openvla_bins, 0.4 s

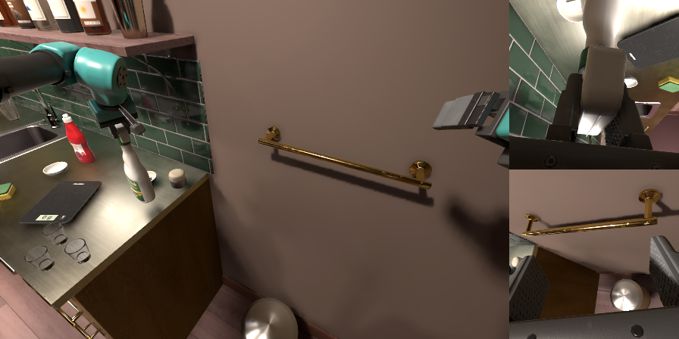R 307 -52 314, 5 -14 99, 92 39 1, 94. L -387 -115 669, -28 54 79, -74 40 -54, 24. Camera 607, 0 -81 -59

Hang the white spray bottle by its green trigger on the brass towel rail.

128 128 128 128 128 128 255 192 144 101 134 161 149 49
